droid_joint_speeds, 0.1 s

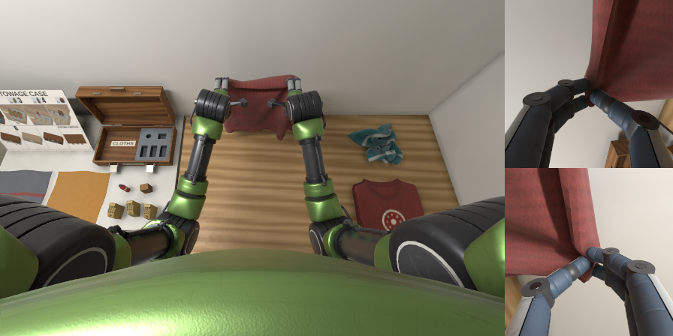R joints -14 3 115 -7 -86 12, 644 -133 403, 95 0 -30, 30 0 95, 0, tips 0 -7 145, 12 6 146, -12 7 147. L joints -18 5 113 -9 -87 15, 647 96 403, 95 -1 -31, -31 0 -95, 0, tips 0 9 145, 12 -7 147, -12 -6 147. Torso joints 841. Base. Head 0 68. Camera 91 0 1021, 37 0 -93, 0 -100 0

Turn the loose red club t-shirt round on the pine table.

[0.00, 0.00, 0.00, 0.00, 0.00, 0.00, 1.00, 0.000, 0.000, 0.000, 0.000, 0.000, 0.000, 0.000, 0.000, 0.000, 0.00, 0.00, 0.00, 0.00, 0.00, 0.00, 1.00, 0.000, 0.000, 0.000, 0.000, 0.000, 0.000, 0.000, 0.000, 0.000, 0.000, 0.000, 0.000, 0.00, 0.00, 0.00]
